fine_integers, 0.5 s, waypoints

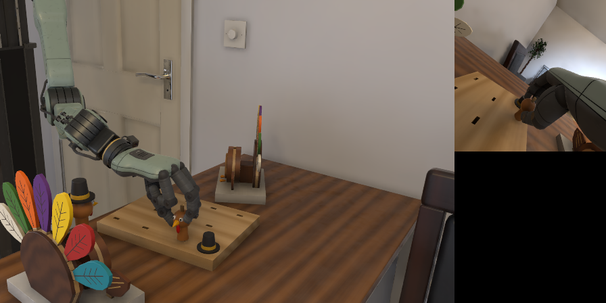R 660 -443 80, 46 -8 -88, 86 -22 47, 29, tips 19 30 148, 31 78 150, 8 79 149, -14 50 71. Camera 925 -1184 477, -22 92 -32, 97 24 4
66033,-44257,7984,21598,16903,4500,2949,1941,2996,14834,3128,7846,14965,800,7865,14934,-1370,4952,7072

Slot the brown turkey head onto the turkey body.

66116,-43897,10233,21585,16879,4512,1352,2149,4782,14363,2989,7009,14752,770,7000,14626,-1373,5221,6698
